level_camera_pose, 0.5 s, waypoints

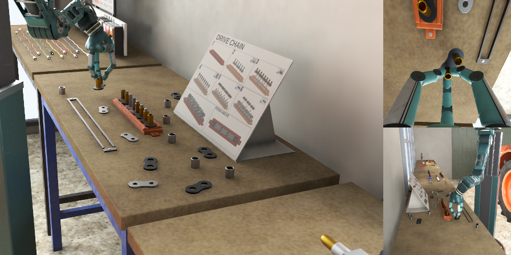R -307 476 1743, 1 100 -1, -100 1 3, 9, tips 0 -12 152, 13 7 152, -11 6 152. Base. Camera 551, 1 35 94, 100 -4 0
R423619686501600499400501503009t500500500i500500500m500500500 B500500500

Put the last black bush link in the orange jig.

R454612648502600495409500459000t500516491i477487485m522489486
